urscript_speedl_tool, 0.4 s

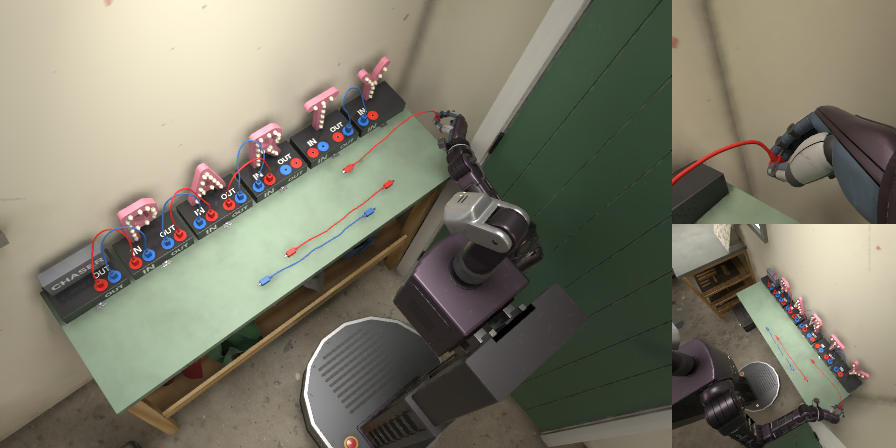R 444 1348 965, -50 53 68, 63 -32 71, 7, tips 13 27 105, 20 46 105, 5 49 106, -9 36 47, -18 35 42. Base. Camera 2285, 10 90 42, 99 -11 0

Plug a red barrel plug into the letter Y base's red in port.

speedl(in_tool([0.000, 0.000, 0.000, 0.00, 0.00, 0.00]), a=5)
rq_move(255)
set_thumb([0.000, 0.000, 0.000])
set_index([0.000, 0.000, 0.000])
set_middle([0.000, 0.000, 0.000])
set_ring([0.000, 0.000, 0.000])
set_little([0.000, 0.000, 0.000])
set_base([0.000, 0.000, 0.000])
